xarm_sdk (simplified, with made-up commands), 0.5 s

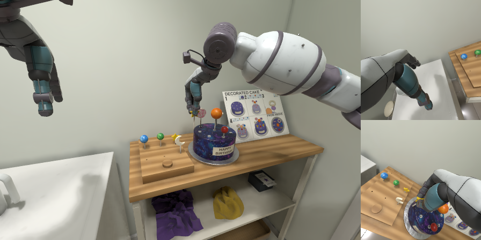R 666 -403 238, 0 0 -100, 96 -29 0, 3, tips 22 46 153, 29 70 154, 6 69 155. L 694 14 323, 0 0 -100, -100 0 0, 119, tips 21 14 152, 30 -130 154, 6 -130 154. Camera 252 -52 398, 77 -53 -35, -57 -82 0
right.set_servo_cartesian([666.0, -402.8, 237.7, 180.0, 0.0, 73.3])
right.set_gripper_position(23)
right.move_thumb(21.8, 45.7, 153.1)
right.move_index(29.3, 69.7, 154.3)
right.move_middle(6.3, 68.9, 154.6)
left.set_servo_cartesian([694.1, 14.2, 322.6, -180.0, -0.1, -90.0])
left.set_gripper_position(850)
left.move_thumb(21.5, 13.6, 151.9)
left.move_index(29.9, -129.6, 153.6)
left.move_middle(5.8, -130.2, 154.5)

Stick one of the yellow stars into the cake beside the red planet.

right.set_servo_cartesian([637.4, -466.1, 212.5, 180.1, 0.4, 73.3])
right.set_gripper_position(0)
right.move_thumb(22.5, 56.9, 149.7)
right.move_index(29.5, 62.7, 151.8)
right.move_middle(6.5, 65.4, 152.8)
left.set_servo_cartesian([694.0, 13.7, 322.7, -180.0, 0.0, -90.0])
